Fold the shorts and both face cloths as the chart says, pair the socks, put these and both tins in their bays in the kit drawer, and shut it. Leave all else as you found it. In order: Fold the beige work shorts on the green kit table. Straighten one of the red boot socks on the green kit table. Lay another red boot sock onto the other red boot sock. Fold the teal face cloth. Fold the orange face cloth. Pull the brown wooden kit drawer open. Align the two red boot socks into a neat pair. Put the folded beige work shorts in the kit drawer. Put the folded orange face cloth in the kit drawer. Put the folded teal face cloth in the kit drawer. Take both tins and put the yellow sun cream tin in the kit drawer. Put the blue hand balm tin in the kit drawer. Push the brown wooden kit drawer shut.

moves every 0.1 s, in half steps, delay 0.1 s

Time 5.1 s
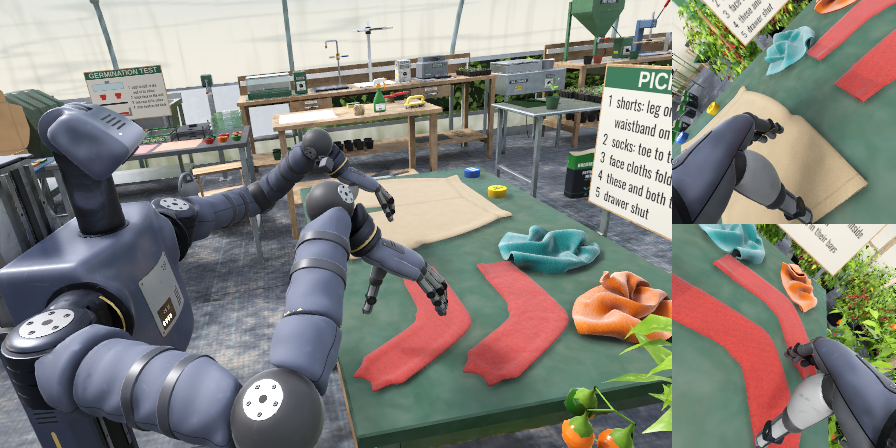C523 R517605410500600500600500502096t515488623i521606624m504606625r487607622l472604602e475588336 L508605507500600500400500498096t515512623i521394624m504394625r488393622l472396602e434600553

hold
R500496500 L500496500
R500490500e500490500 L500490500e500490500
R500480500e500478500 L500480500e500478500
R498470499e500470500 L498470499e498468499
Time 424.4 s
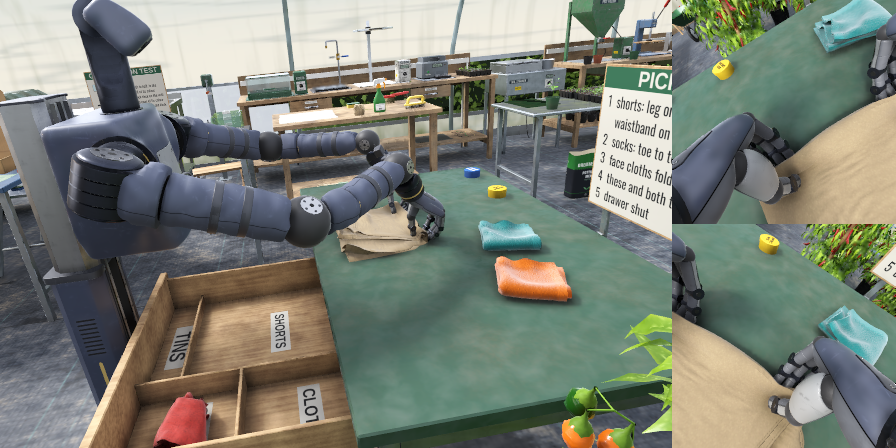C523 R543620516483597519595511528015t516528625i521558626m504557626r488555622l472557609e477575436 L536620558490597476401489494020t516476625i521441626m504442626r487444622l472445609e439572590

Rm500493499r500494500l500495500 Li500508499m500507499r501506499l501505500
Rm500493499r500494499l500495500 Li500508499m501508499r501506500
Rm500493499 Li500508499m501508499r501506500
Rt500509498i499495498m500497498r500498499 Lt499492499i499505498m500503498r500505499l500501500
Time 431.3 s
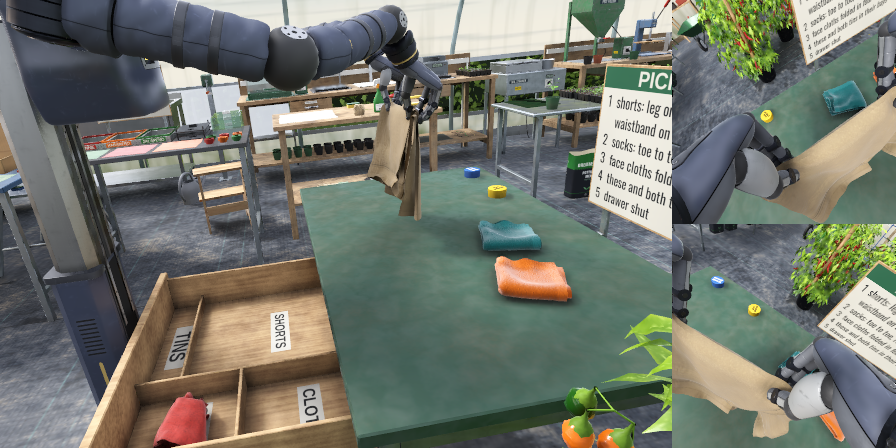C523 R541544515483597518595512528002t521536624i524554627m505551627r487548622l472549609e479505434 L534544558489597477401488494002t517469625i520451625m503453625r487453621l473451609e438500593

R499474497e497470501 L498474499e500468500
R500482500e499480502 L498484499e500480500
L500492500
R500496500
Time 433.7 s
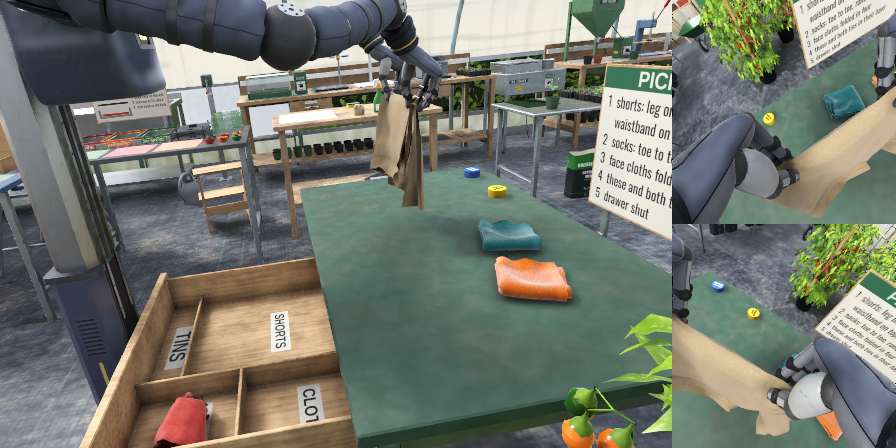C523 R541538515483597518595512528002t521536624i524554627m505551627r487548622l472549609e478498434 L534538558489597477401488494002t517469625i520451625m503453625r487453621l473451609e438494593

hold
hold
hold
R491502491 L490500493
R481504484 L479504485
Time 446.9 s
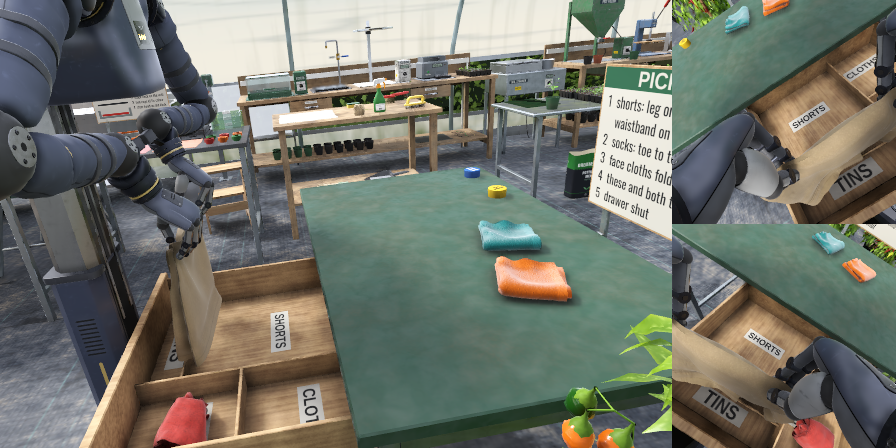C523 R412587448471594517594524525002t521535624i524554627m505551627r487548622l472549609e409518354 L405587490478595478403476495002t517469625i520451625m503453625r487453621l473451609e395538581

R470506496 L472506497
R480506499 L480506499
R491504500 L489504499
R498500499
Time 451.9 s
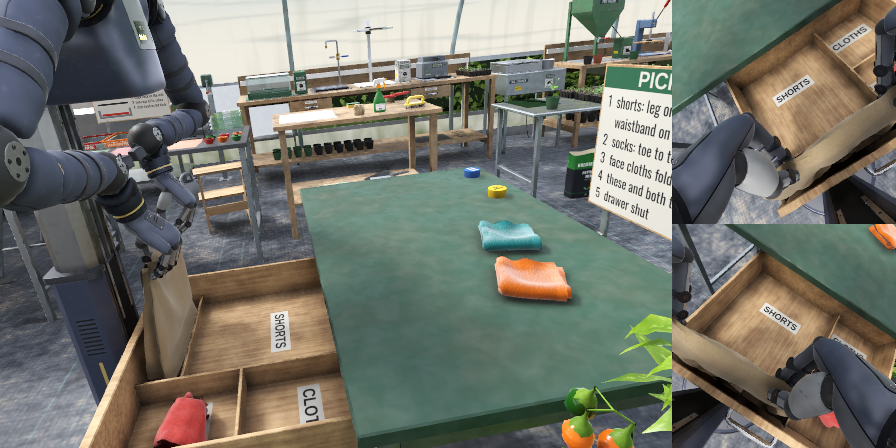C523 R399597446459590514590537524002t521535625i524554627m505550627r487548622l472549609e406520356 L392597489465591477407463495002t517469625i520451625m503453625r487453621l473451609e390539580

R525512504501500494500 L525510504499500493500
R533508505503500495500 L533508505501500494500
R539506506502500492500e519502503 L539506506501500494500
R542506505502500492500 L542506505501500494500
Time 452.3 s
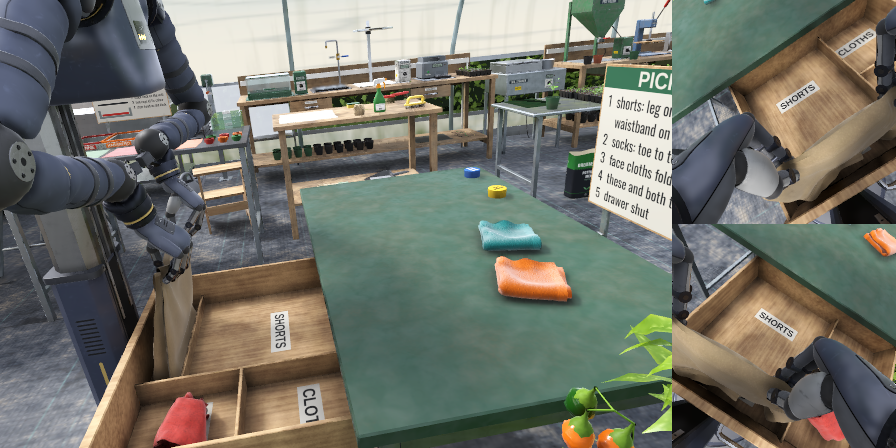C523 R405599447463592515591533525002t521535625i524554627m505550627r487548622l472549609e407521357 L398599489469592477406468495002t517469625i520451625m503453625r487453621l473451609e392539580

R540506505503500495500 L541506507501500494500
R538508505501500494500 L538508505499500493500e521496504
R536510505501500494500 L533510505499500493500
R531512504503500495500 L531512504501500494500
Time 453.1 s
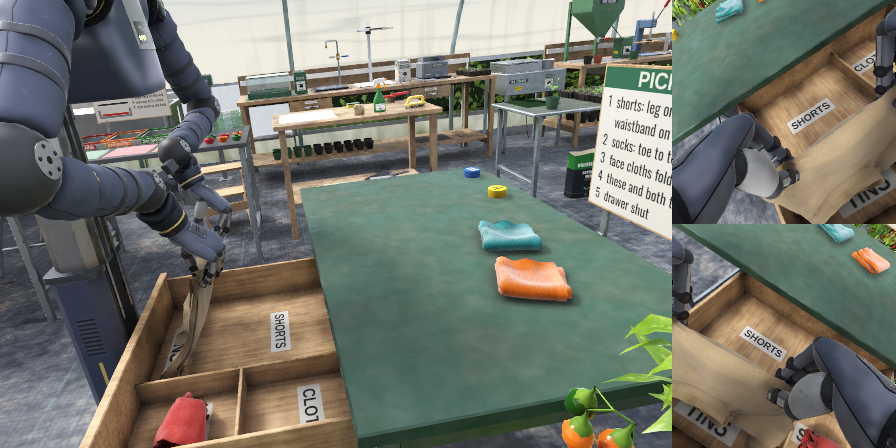C523 R421605449472594517594523525002t521535624i524554627m505550627r487548622l472549609e412523359 L414604492479595478403477495002t517469625i520451625m503453625r487453621l473451609e398538581

R530518504 L529518505501500494500
R530520504502500496500 L530518504501500494500e513498496
R530518504503500495500 L530518504500500496500e515498496
R528518503501500494500 L527520504500500496500e511500496
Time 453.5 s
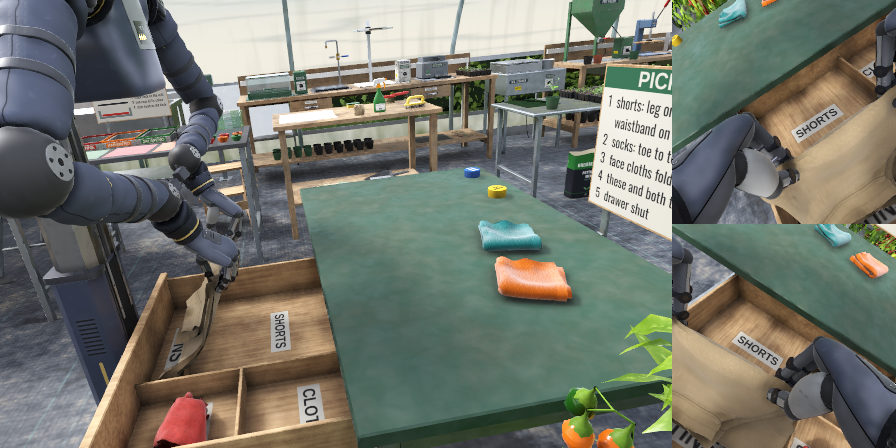C523 R428609450475595518595520526002t521535624i524554627m505550627r487548622l472549609e414525361 L421609493482596478402481495002t517469625i520451625m503453625r487453621l473451609e400537581

R527520504501500494500 L527520504500500496500e509502496
R527520504 L527520504500500496500e509502496
R526522502502500496500 L527520504500500496500e507502495
R526522502502500496500 L527522504500500496500e508502493
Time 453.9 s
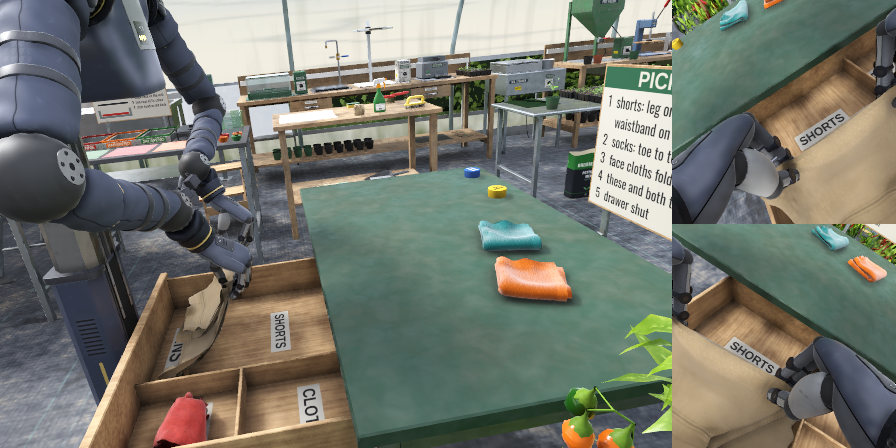C523 R434613451479596519595516526002t521535624i524554627m505550627r487548622l472549609e415527363 L427613494485597478401484495002t517469625i520451625m503453625r487453621l473451609e402537580

R525522504502500496500 L525524504500500496500
R525524504500500496500 L523524503500500496500
R525524504500500496500 L525524504500500496500
R525524504502500496500e509510513 L525524504500500496500
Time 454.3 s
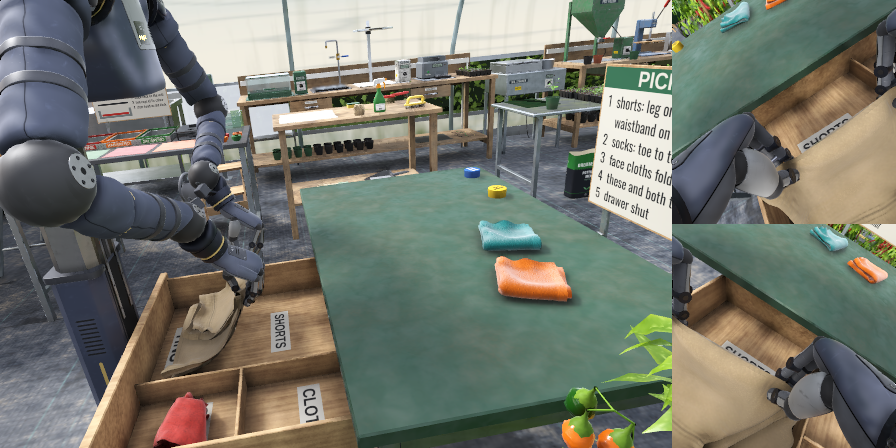C523 R440619452481596520596513526002t521535624i524554627m505550627r487548622l472549609e417529365 L433619494488597478401487495002t517469625i520451625m503453625r487453621l473451609e404538578

R525524504502500496500e509510513 L522526504
R522524504502500496500e504512513 L521524504500500496500
R519524503500500496500e502510514 L519522503
R513518500e501508512 L514518503
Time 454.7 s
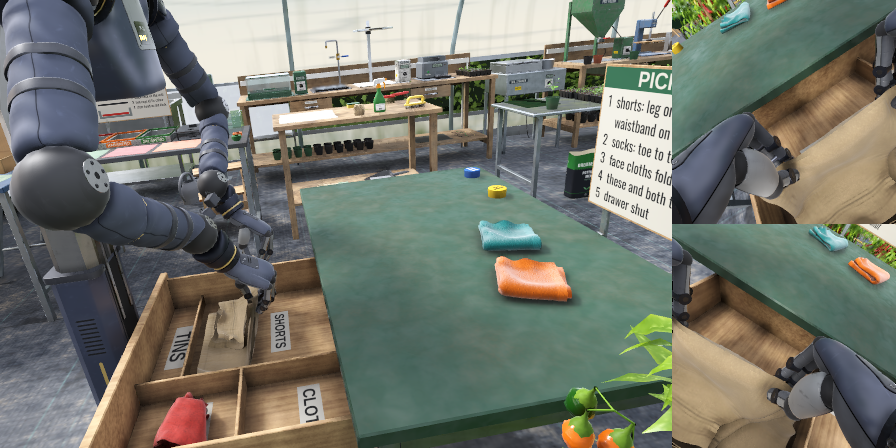C523 R445625453484596521596510526002t521535624i524554627m505550627r487548622l472549609e418532369 L438625495491597478401490495002t517469625i520451625m503453625r487453621l473451609e405539576

R509512500501500498500e501506507 L510512503501498498500
Re501504503 L504506500
hold
hold
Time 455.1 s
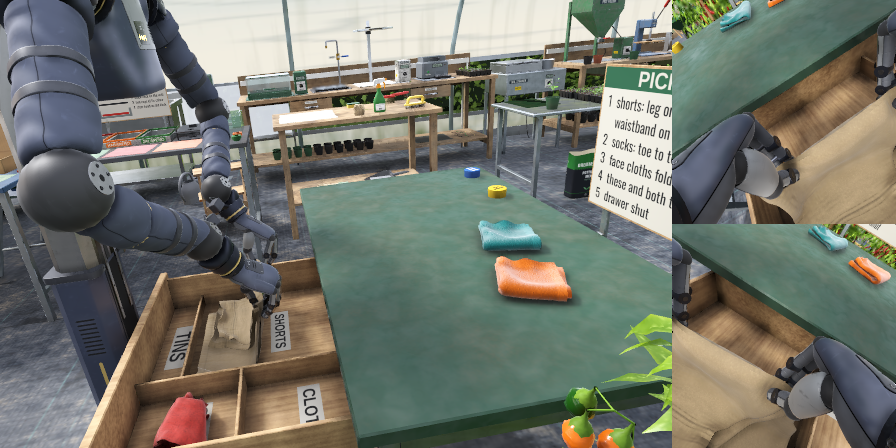C523 R447627453485597521596509526002t521535624i524554627m505550627r487548622l472549609e418533370 L440627495492597479401491494002t517469625i520451625m503453625r487453621l473451609e405540575

hold
hold
R500500500
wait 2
R504504502501500498500 L504504500501500498500
R508508502502500496500 L510508503500500496500
R513514500500500496500 L514514503500500496500
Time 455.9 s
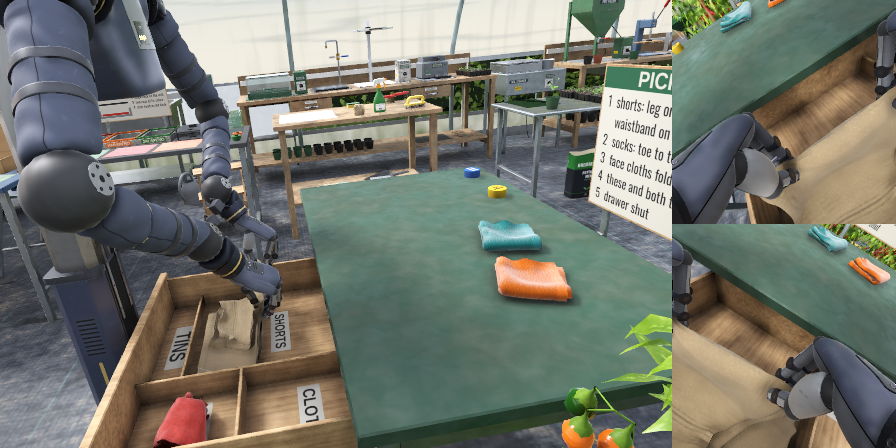C523 R447628453486597521596508526002t521535624i524554627m505550627r487548622l472549609e418534371 L441628495493597479400492494002t517469625i520451625m503453625r487453621l473451609e405540574

R519520503501500494500 L517520502500500496500
R521524504503500495500 L519524503501500494500
R521524502503500495500 L521526504501500494500
R521526504502500492500 L521526504499500493500e506506483
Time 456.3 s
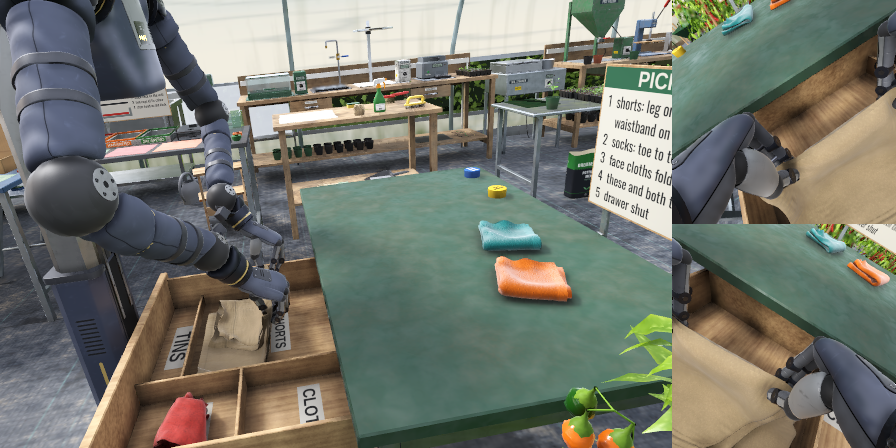C523 R452632454489597522596504526002t521536624i524554627m505550627r487548622l472549609e417536373 L445632496497598479400496494002t517468625i520451625m503453625r487453621l473451609e405541572

R519526503502500492500 L521526504499500493500
R519526503501502494500 L519528503501500494500
R520528501502502492500 L517528502502500492500
R517528502502500492500e490518524 L516528504500500491500
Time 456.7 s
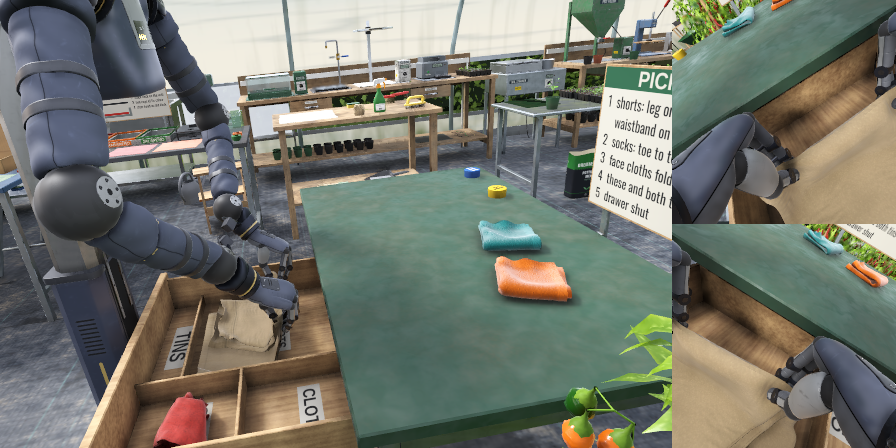C523 R456638454495597524597499526002t521536624i524554627m505550627r487548622l472549609e416539378 L449638497502598479400501495002t517468625i520451625m503453625r487453621l473451609e406543568

R514528503502500492500e491518527 L516528504500500491500
R517530502503500490500e485520530 L514530503500500491500
R514530503503500490500 L513530500500500491500
R513528502502500492500 L513528502500500491500
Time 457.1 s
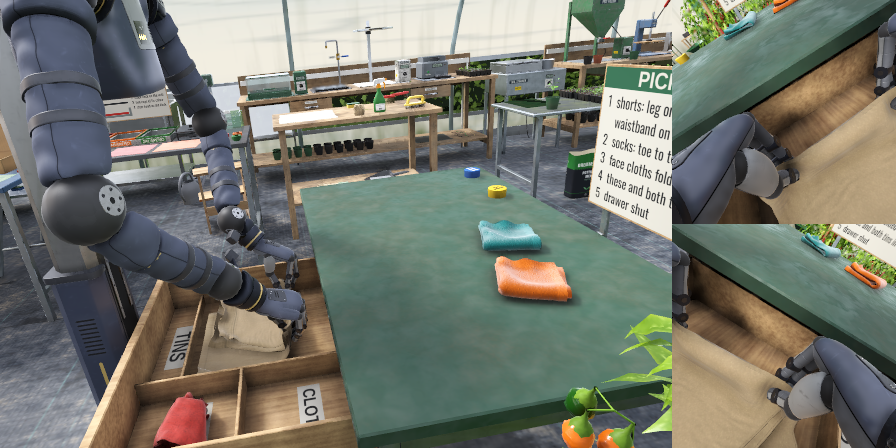C523 R460645455501597525596492526001t521536624i524554627m505551627r487548622l472549609e413543384 L453645497509597479400508495002t517468625i520450625m503453625r487453621l473451609e405546563

R511526501502500492500 L511526501500500491500
R506522501501500494500 L508522502501498494500
R504514502502500496500 L504514502500500496500
R504506500502500496500 L502506501
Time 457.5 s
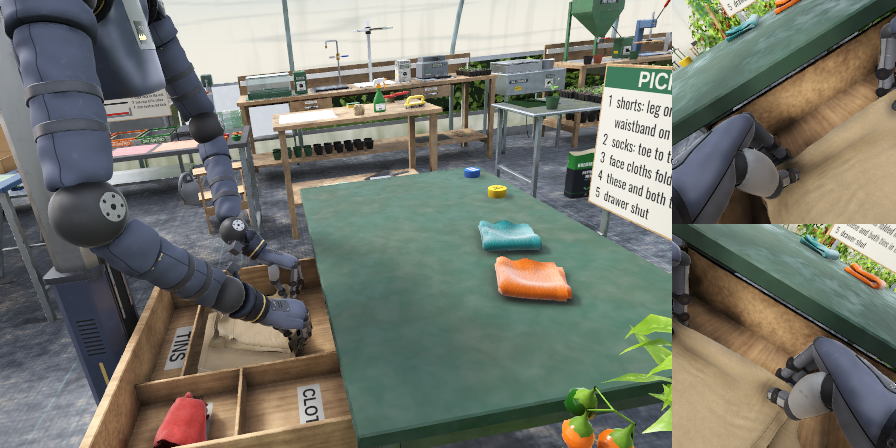C523 R462650455506596527596487526001t522536624i524554627m505551627r487548622l472549609e410547390 L456650498514597479401513495002t517468625i520450625m503453625r487453621l473451609e404548557

hold
R500500500
L500500500
hold
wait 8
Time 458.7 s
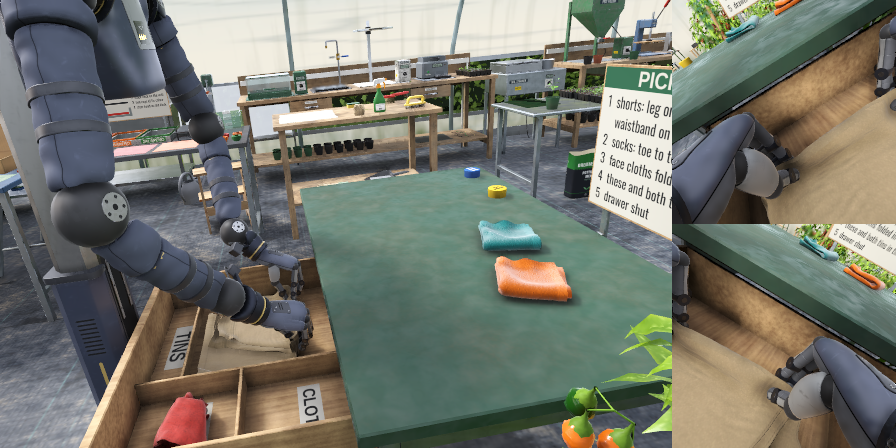C523 R463651455507596527596486526001t522536624i524554627m505551627r487548622l472549609e410547392 L456651498514597479401514495002t517468625i520450625m503453625r487453621l473451609e404548556

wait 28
R502500501 L503500499
R504500502 L504500500
R505498503 L506500501
R506498501 L506500501
R506498501 L506500501
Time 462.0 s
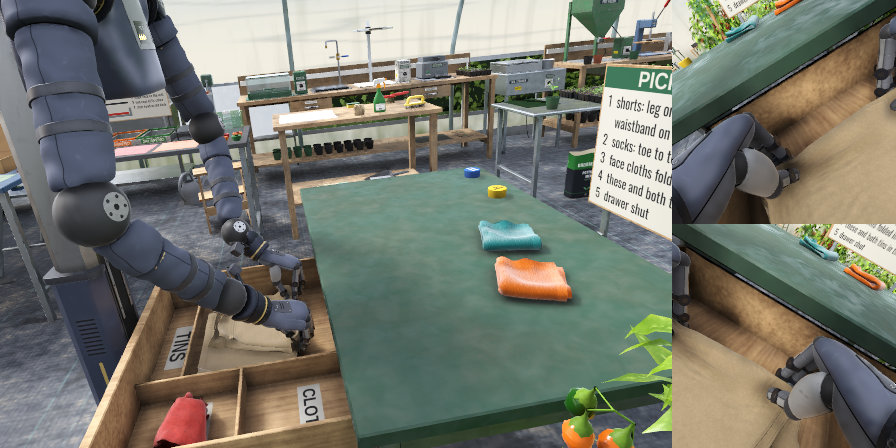C523 R464651456507596527596486526001t522536624i524554627m505551627r487548622l472549609e410547392 L457651498514597479401514495002t517468625i520450625m503453625r487453621l473451609e405548556

R506498501 L504500500
R505498503 L505498498
R505500503 L507498499
R506500501 L506498501
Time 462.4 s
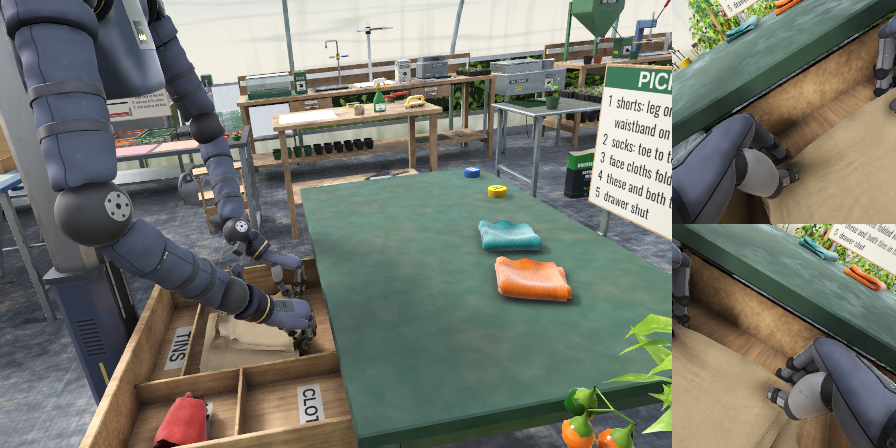C523 R465651456507596527596486526001t522536624i524554627m505551627r487548622l472549609e411548392 L458650498514597479401514495002t517468625i520450625m503453625r487453621l473451609e405548556

R506498501 L506500501
R505498503 L506500501
R505498503 L504498500
hold
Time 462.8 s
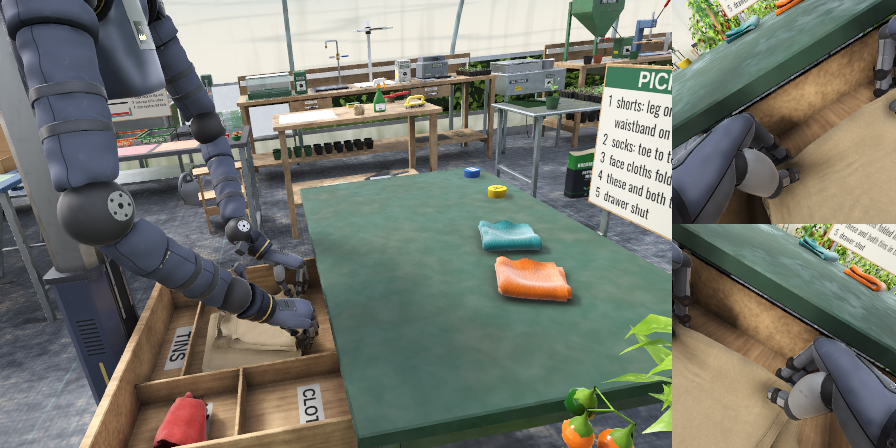C523 R466650456507596527596486526001t522536624i524554627m505551627r487548622l472549609e411548393 L459650498514597479401514495002t517468625i520450625m503453625r487453621l473451609e406548556

L502500501
hold
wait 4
R502498501t497525489i496483493m500491494r500502500l500502500 Lt501472489i499515494m502506497r500498501l499498500
Rt495510496i498498499m499503498r499511501l499509501 L503498499t499486495i501500499m501494499r499489501l498492501
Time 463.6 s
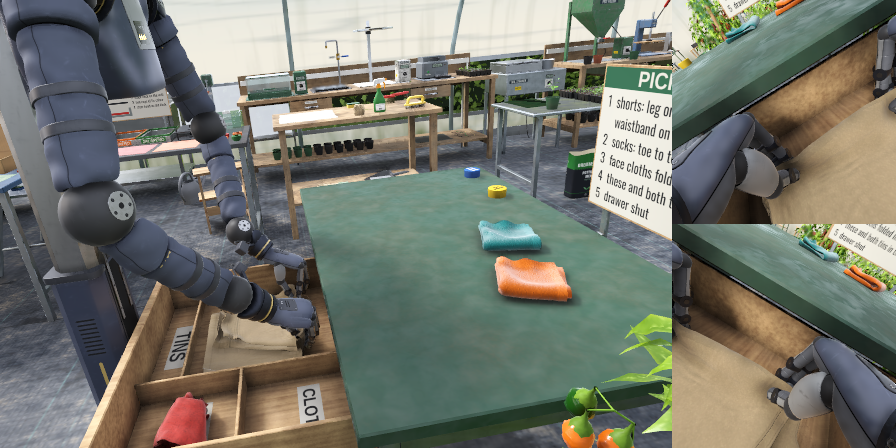C523 R466650456507596527596486526001t522536624i524554627m505551627r487548622l472549609e411548393 L460650498514597479401514495002t517468625i520450625m503453626r487453621l473451609e406548556

R504498500t494493500i498511499m499515499r499520500l499520501 Lt498503499i500485501m501482500r498476502l498479501
R504498500t494486500i498515499m500516499r500520500l500521500 L504498500t498510500i499481501m501480500r500482500l500481500
Rt495483501i498518499m501515498r501513499l501514499 L504498502t498514500i499481499m501482499r501486499l501488499
R502498501t498489501i498510499m501509499r501506499l502507499 L502496501t499509500i500489498m500491499l501493499
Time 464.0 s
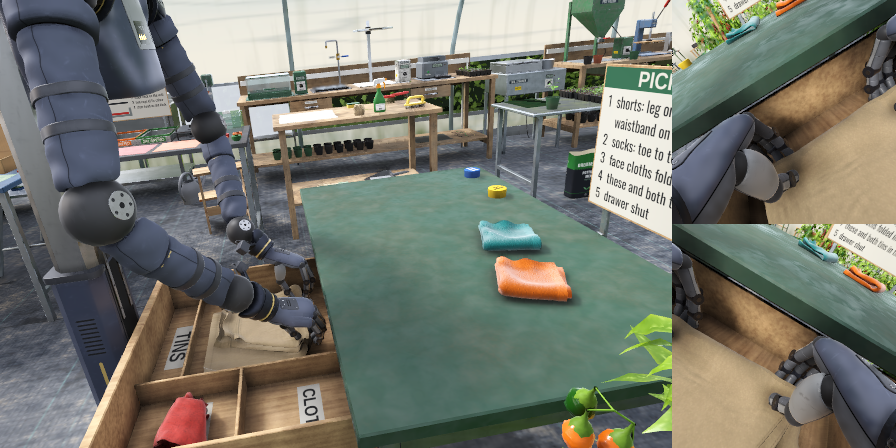C523 R467650456507596527596486526023t516528624i522566626m504566626r487568622l471570610e412548393 L460650498515597479401514495024t516473624i521434627m504434626r486432623l471431610e406548556

R502496501t499497500i499503499 L502498501t500503500i500497499m500497500l501496499
R502496501t500501500i500498500m500501501 L503498499
R503498499 L503498499t500499500
R503498499m500499500 L502498501
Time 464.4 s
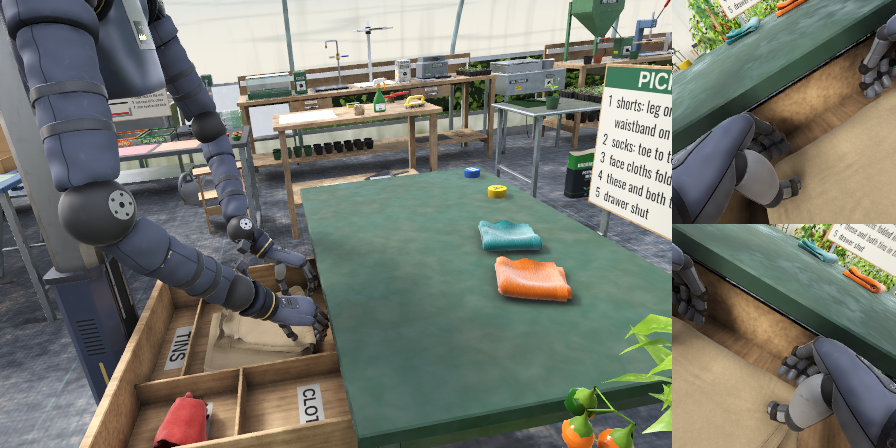C523 R467649457507596527596486526035t515522624i521572626m504572626r487571621l473574609e412547392 L461649498515597479401514495035t515479624i521428625m504428625r487428622l473427609e406548556

R502498501 L502498501e508498502
R502498501 L503496499
R502498501
hold
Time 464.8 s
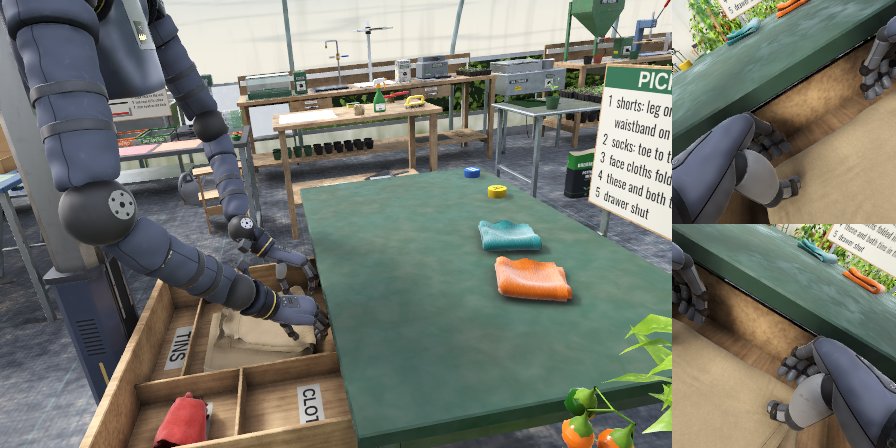C523 R468649457507596527596486526034t515522624i521571626m504571625r487571621l473574609e412547392 L461649498515597479401514495035t515478624i521429625m504428625r487428622l473427609e408547557

hold
R496490498 L495490502
R492478498 L492478503
R487466496 L486466502
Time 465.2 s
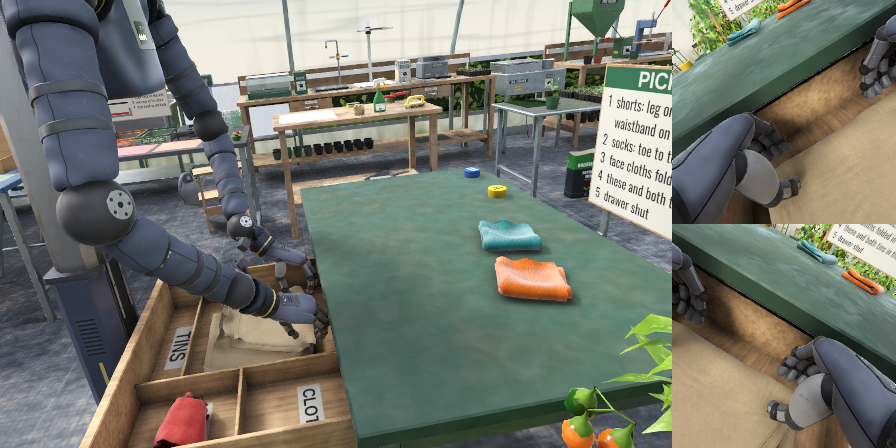C523 R468647456507596527596486526034t515522624i521571626m504571625r487571621l473574609e412547391 L461647498514597479401514495035t515478624i521429625m504428625r487428622l473427609e407547558

R483456494499500502500 L482458500502500501500
R478450491498500504500 L478450500501500503500
R475448492499500506500e510470449 L475446501500500504500e498482544
R473448491499500506500e513468451 L472446502499500506500e499480542
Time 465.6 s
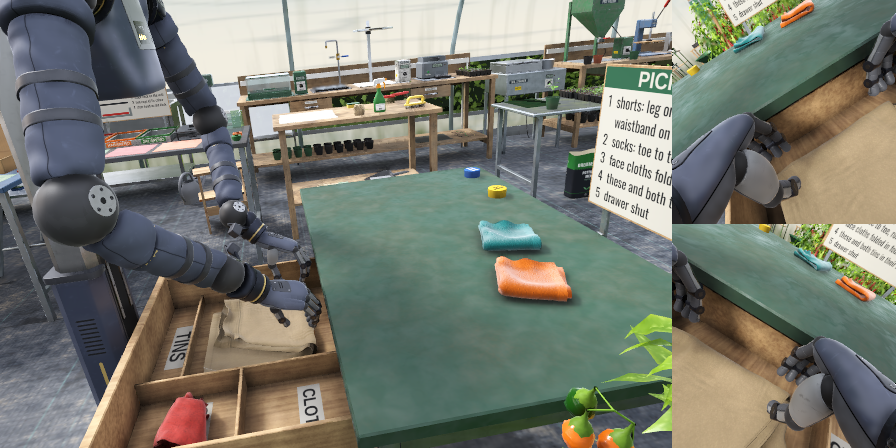C523 R463637455505596526596488526034t515522624i521571626m504571625r487571621l473574609e412543382 L456637498513597480401512495034t515478624i521429625m504428625r487428622l473427609e405545566

R473446491499500506500 L472448502499500506500e496480538
R471446490499500506500 L470448501499500506500
R471448490497500505500 L470448501501500507500
R471450490495500506500 L470448503502500510500
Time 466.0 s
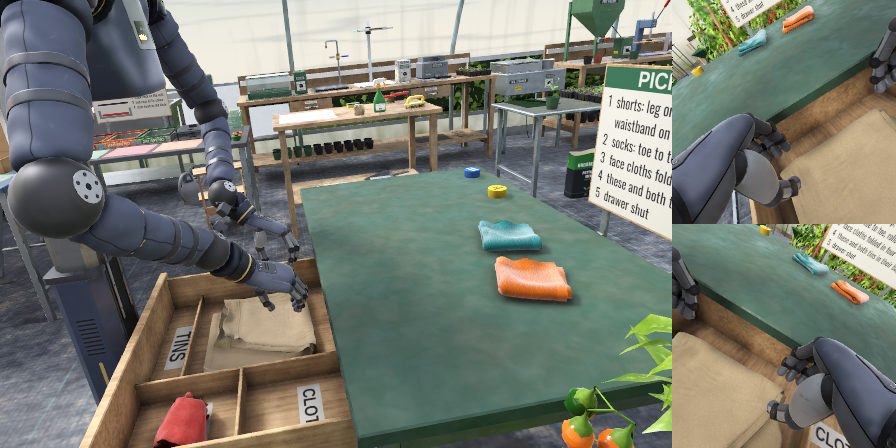C523 R457625453501597525596493525034t515522624i521571626m504571625r487571621l473574609e414536372 L450625499509598480400508495034t515478624i521429625m504428625r487428622l473427609e404540574

R471450490494500508500 L470450503502500510500
R471450490493498510500 L470450503504500511500e502484523
R471450490493498510500 L468450502504500511500e505484521
R472452488493500510500 L470454503504500511500
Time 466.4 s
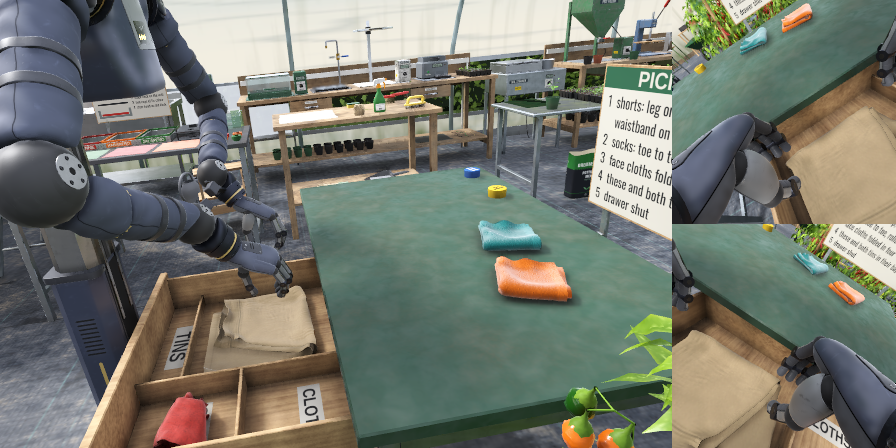C523 R450614450495598520596500526034t515522624i521571626m504571625r487571621l473574609e415529365 L443614499501598482400500495034t515478624i521429625m504428625r487428622l473427609e403537580

R472458488494500508500 L471460504504500511500
R478468491495500506500 L476468504503500508500
R485478495496500504500 L484478501
R492490498 L493490501501500503500
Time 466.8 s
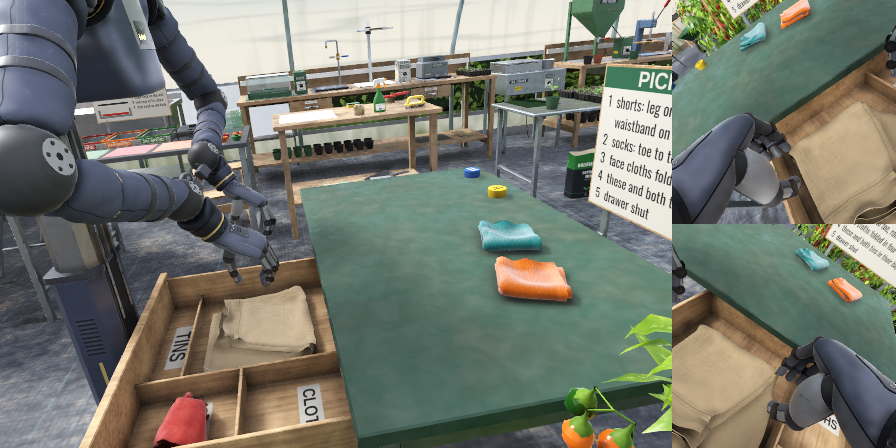C523 R445606448489598516596506526034t515522624i521571626m504571625r487571621l473574609e415524361 L437606500495599484400494495034t515478624i521429625m504428625r487428622l473427609e403534584

hold
hold
L500500500
B499500500
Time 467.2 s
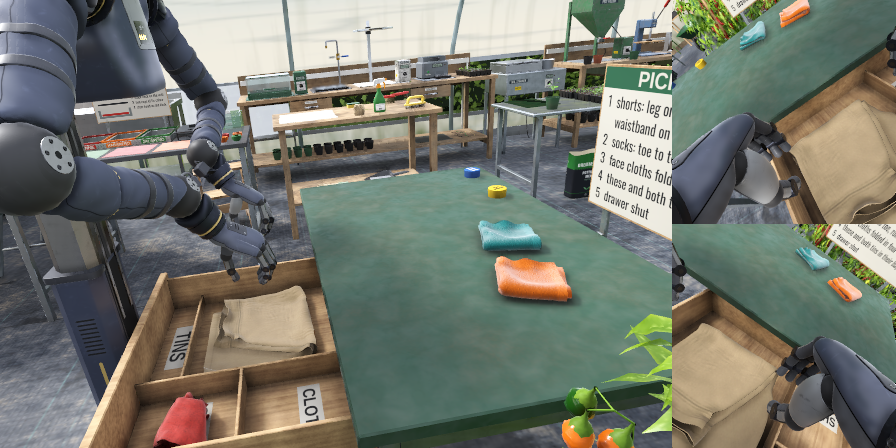C523 R444605448489598515596507526034t515522624i521571626m504571625r487571621l473574609e415524360 L436605500494599484400493494034t515478624i521429625m504428625r487428622l473427609e403534584

B492500500
B478500500
B463500500
B452500501
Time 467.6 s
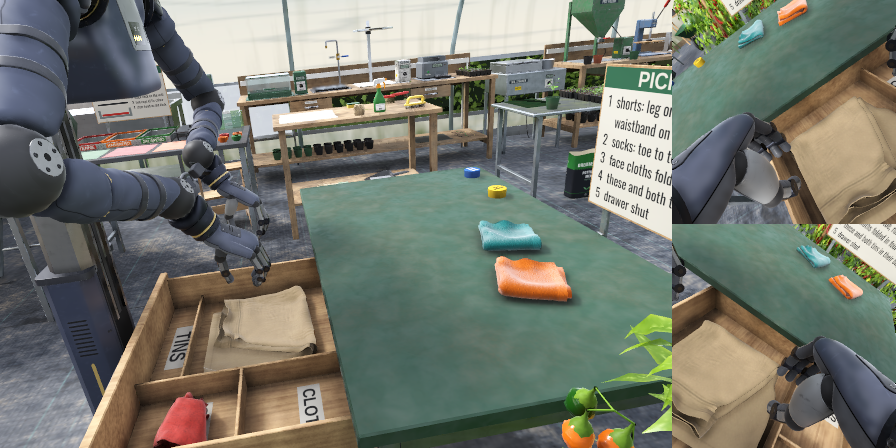C523 R439606447488598515596508526034t515522624i521571626m504571625r487572621l473574609e411524359 L431606499493598484400492495034t515478624i521429625m504428625r487428622l473427609e399534583

B446500502
B445500502
B449500501
B458500501
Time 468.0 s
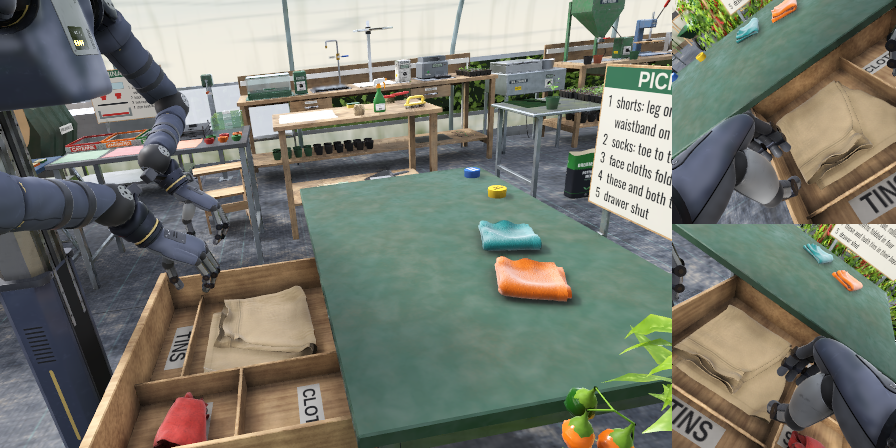C523 R414605443489598515596507526034t515522624i521571626m504571625r487572621l473574609e388524356 L406605496494599484400493495034t515478624i521429625m504428625r487428622l473427609e376534580

B472500501
R506500501 B487500501
B497500502
B501500507
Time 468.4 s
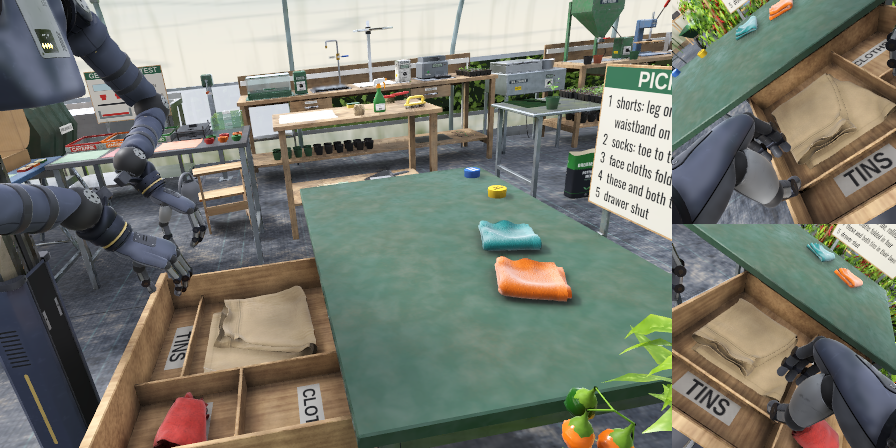C523 R403605442489598515596506526034t515522624i521571626m504571625r487572621l473574609e376524355 L395605495494599484400493494034t515478624i521429625m504428625r487428622l473427609e363534578

B501500515
B500500524
B500500531
B500500538
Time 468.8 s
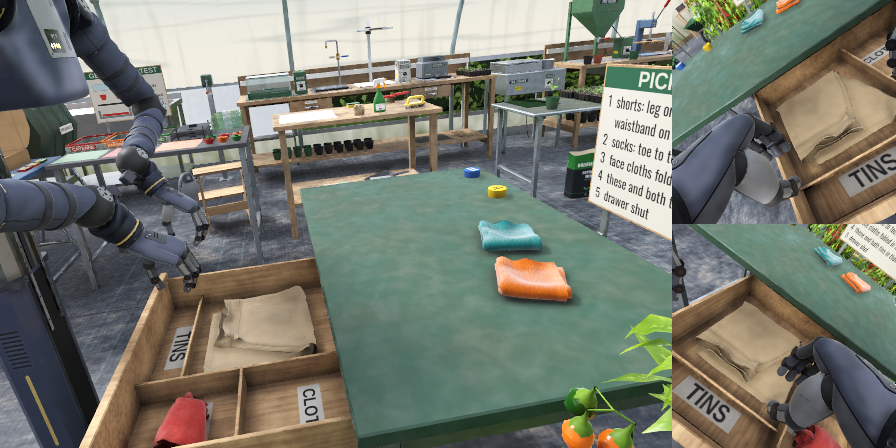C523 R406605446488598514595507532034t515522624i521571626m504571625r487572621l473574609e381524356 L395605498495599484401493489034t515478624i521429625m504428625r487428622l473427609e358534580

B500500545
R504502502 B500500551
B500500556
B500500562
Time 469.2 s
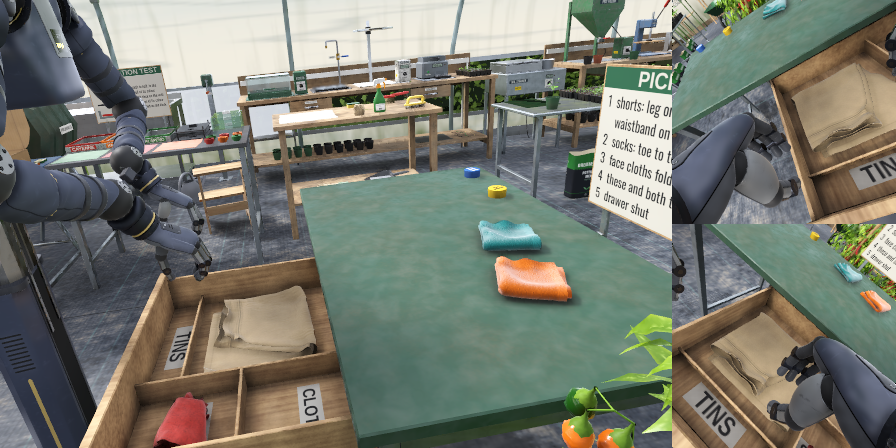C523 R409605457486598513589507545034t515522624i521571626m504571625r487572621l473574609e396524364 L391605506497599483404493475034t515478624i521429625m504428625r487428622l473427609e343534581

B500500567
L497498501 B500500571
B500500574
B500500577
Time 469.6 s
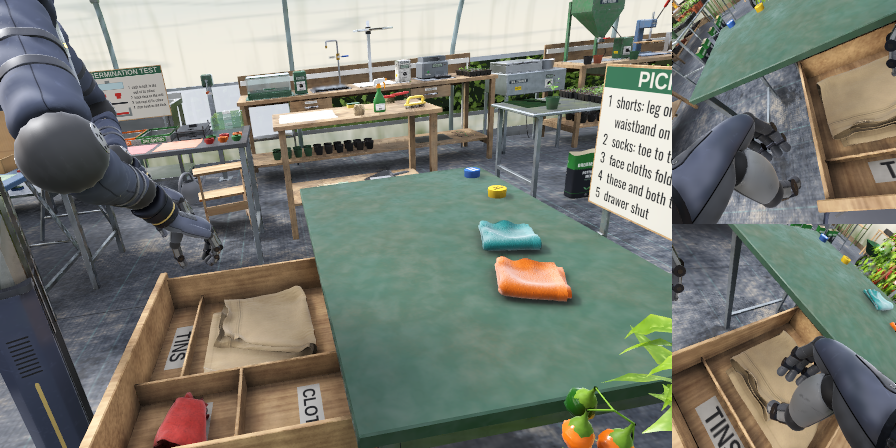C523 R410605472484598509578507562034t515522624i521571626m504571625r487572621l473574609e416524378 L381605517501599483411493455034t515478624i521429625m504428625r487428622l473427609e321534581

B500500580
B499500581
B499500582
B500500583
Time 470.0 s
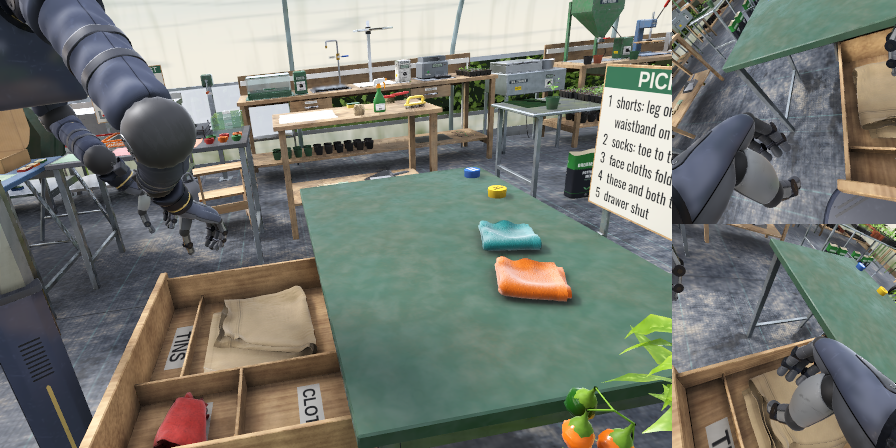C523 R407605490482598505560507579034t515522624i521571626m504571625r487572621l473574609e436524400 L369605526505599484425493435034t515478624i521429625m504428625r487428622l473427609e294534573

B500500583
B500500581
B500500579
B500500577
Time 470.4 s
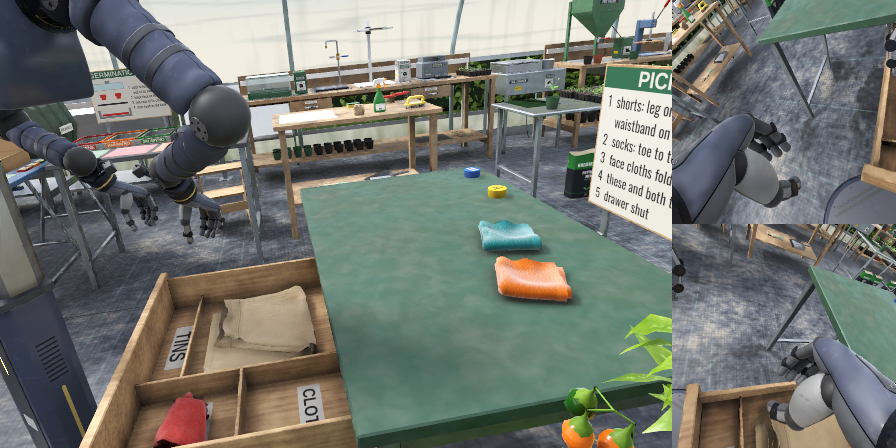C523 R400605507481598500539507592034t515522624i521571626m504571625r487572621l473574609e450524427 L354605532509599485443493418034t515478624i521429625m504428625r487428622l473427609e269534560

B500500573
B500500569
B500500565
B500500560
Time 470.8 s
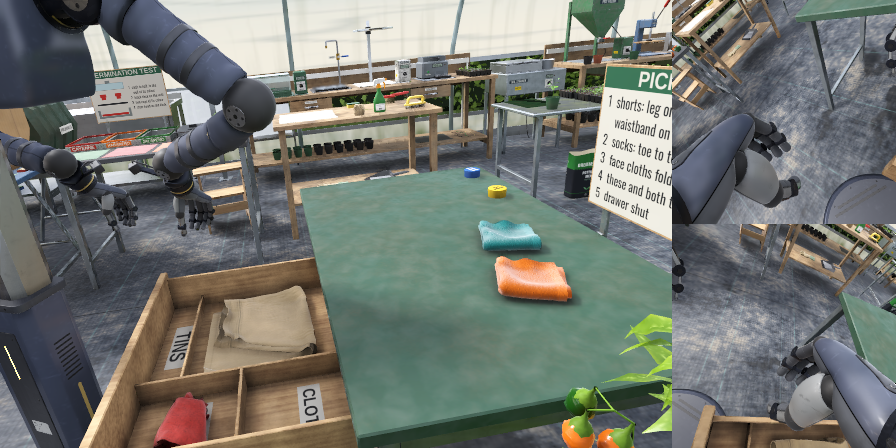C523 R390605520482598496517507598034t515522624i521571626m504571625r487572621l473574609e457524453 L339605535512599488463493407034t515478624i521429625m504428625r487428622l473427609e251534542

B500500555
B500500549
B500500542
B500500535
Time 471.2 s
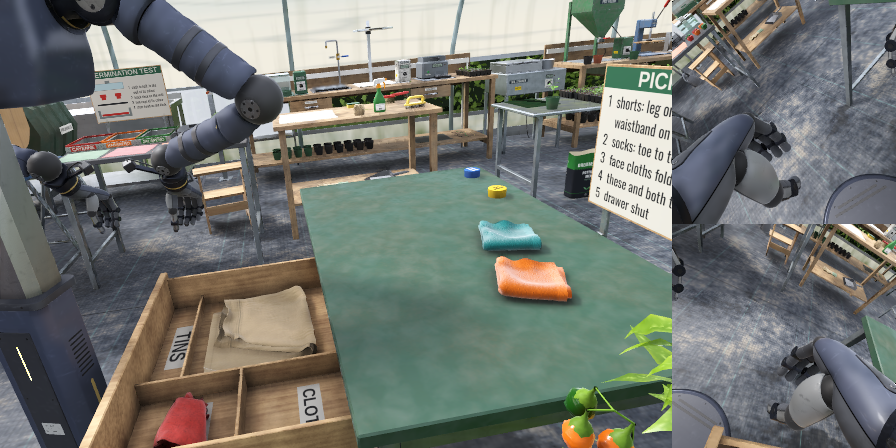C523 R381605528483598493501507600034t515522624i521571626m504571625r487572621l473574609e458524474 L329605534514599490478493403034t515478624i521429625m504428625r487428622l473427609e240534526

B499500529
B499500522
B500500514
R501500498 L503500499 B501500507
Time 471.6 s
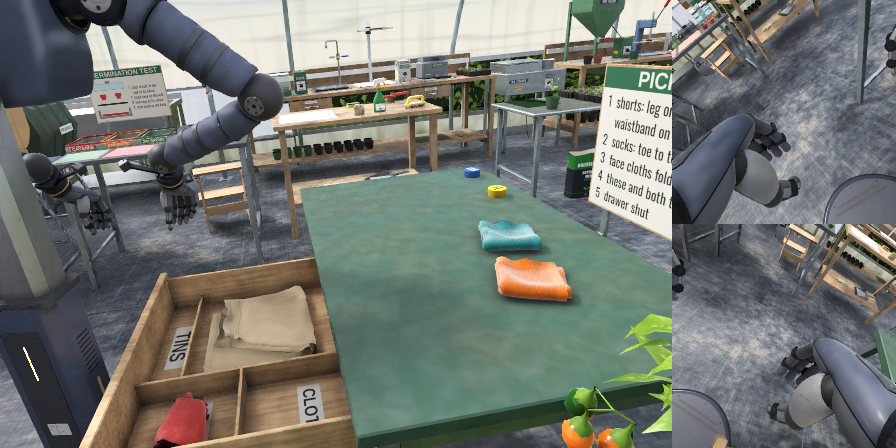C523 R376605531483598492493507600034t515522624i521571626m504571625r487572621l473574609e457524485 L323605533515599491486493401034t515478624i521429625m504428625r487428622l473427609e235534517

B506500502
B518500499
B533500499
B545500499
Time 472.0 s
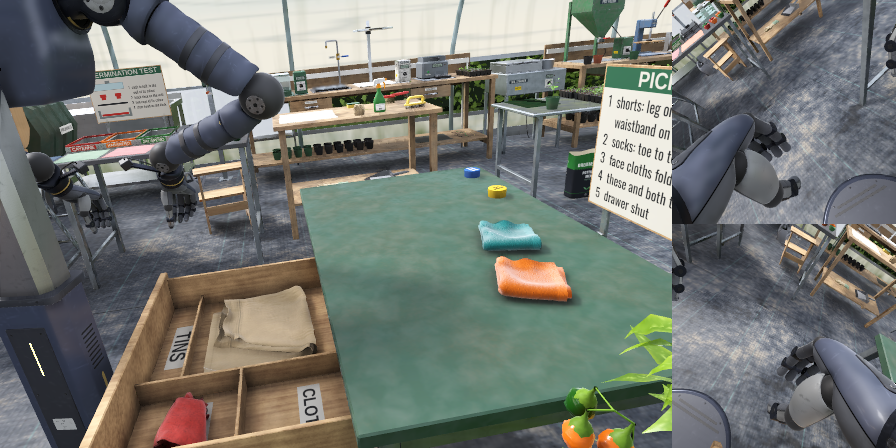C523 R376605535483598492492506599034t515522624i521571626m504571625r487572621l473574609e457524490 L323605537515599492487494401034t515478624i521429625m504428625r487428622l473427609e235534519

B553500499
B555500499
B550500499
B541500500
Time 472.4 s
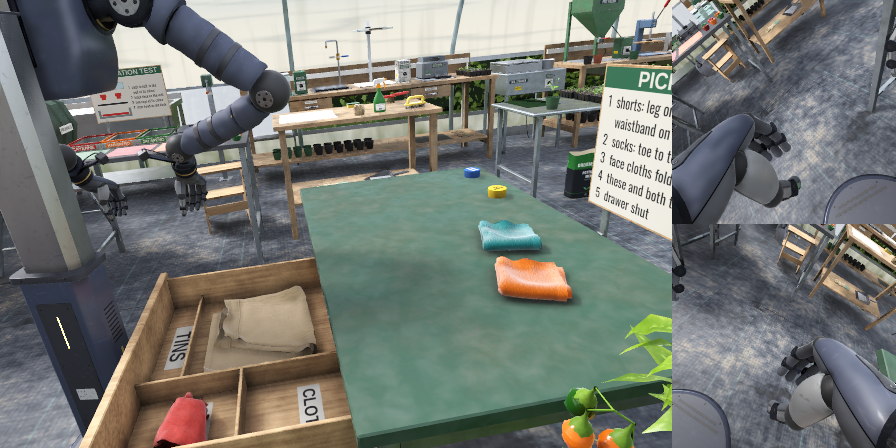C523 R377605560483598491492507599034t515522624i521571626m504571625r487572621l473574609e458524512 L324605562515598491487493401034t515478624i521429625m504428625r487428622l473427609e236534541

B528500500
L499498493 B512500500
B502500497
B501500491
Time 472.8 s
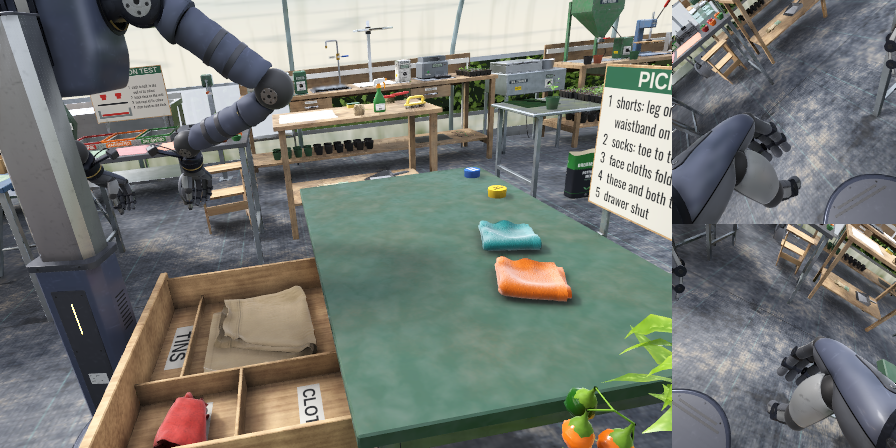C523 R378605570483598491492508599034t515522624i521571626m504571625r487572621l473574609e459524525 L325605572515598490487492401034t515478624i521429625m504428625r487428622l473427609e236534554

B504500483
B507500475
B509500467
B511499461
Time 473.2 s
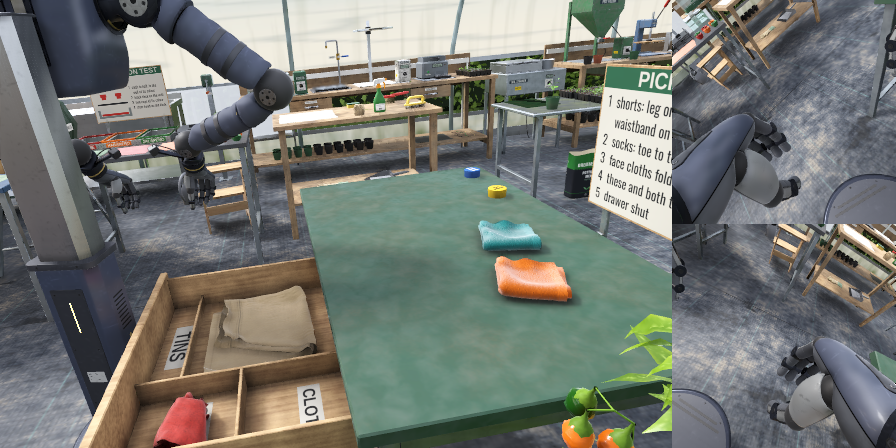C523 R381605569483598493498507600034t515522624i521571626m504571625r487572621l473574609e459524521 L329605574514599490481493402034t515478624i521429625m504428625r487428622l473427609e239534560

R501498498 B513499454
R502498496 B515499449
B516499444
B517499438
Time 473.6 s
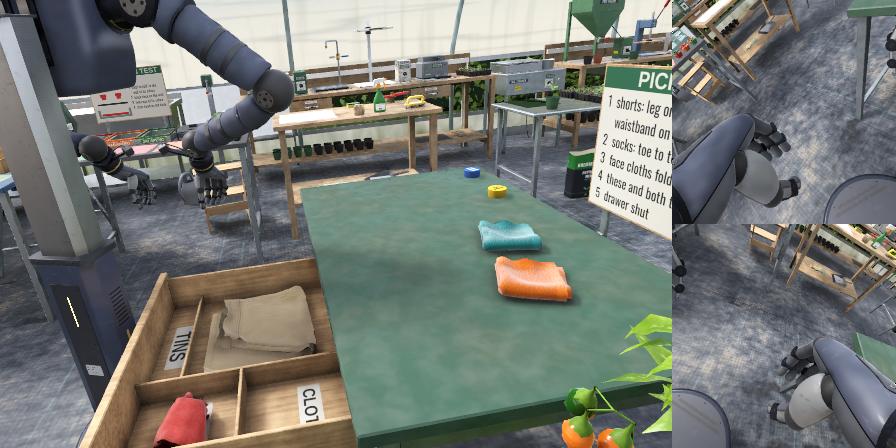C523 R391605568482598496513507599034t515522624i521571626m504571625r487572621l473574609e461524509 L339605580512599488467493406034t515478624i521429625m504428625r487428622l473427609e248534579

L501500503500502500500 B518499433
L502500501 B520499429
R501500498 B521498426
B521498422
